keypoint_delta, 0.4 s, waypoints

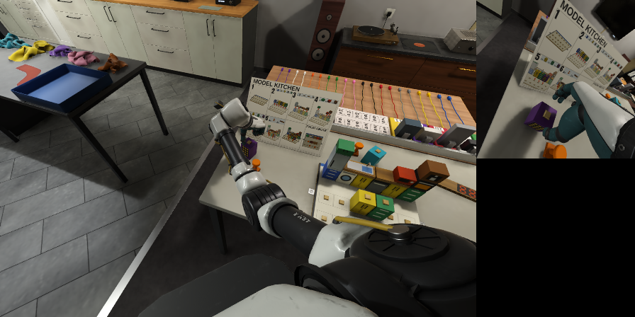R 50 585 598, 0 100 -1, 66 0 75, 63, tips 15 8 124, 24 86 126, 7 86 125, -10 40 66, -22 39 60. Base. Head -24 50. Camera 695, 0 77 64, 100 0 0

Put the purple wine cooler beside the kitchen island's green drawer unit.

R499532499502501504496500498t500500500i500500500m500500500r500500499l500500500 B500500500
